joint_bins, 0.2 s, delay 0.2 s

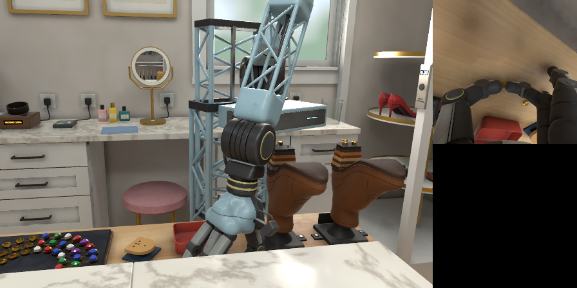R joints 27 48 -21 112 32 18 20, 492 -457 8, 0 -15 -99, -1 -99 15, 5, tips 0 -18 158, 30 95 177, 0 11 160, -30 94 176. Torso joints 519. Camera 987 -836 436, -80 56 -24, 57 82 1

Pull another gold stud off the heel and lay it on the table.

126 123 124 129 126 133 129 25 128 125 128 128 138 123 128 133 128 128 138 123 128
